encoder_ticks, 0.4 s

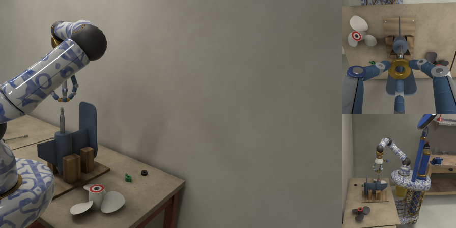R joints 15 52 99 102 -51 89 14, 352 293 369, 0 0 -100, 24 97 0, 41, tips 0 -28 146, 27 15 147, -23 15 146. Torso joints 528. Base. Camera 35 -729 635, 63 72 -29, 77 -63 9
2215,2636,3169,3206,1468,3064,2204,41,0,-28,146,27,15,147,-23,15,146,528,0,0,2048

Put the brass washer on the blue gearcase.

2204,2633,3167,3208,1474,3059,2214,26,0,-20,144,15,8,143,-16,9,143,528,0,0,2048
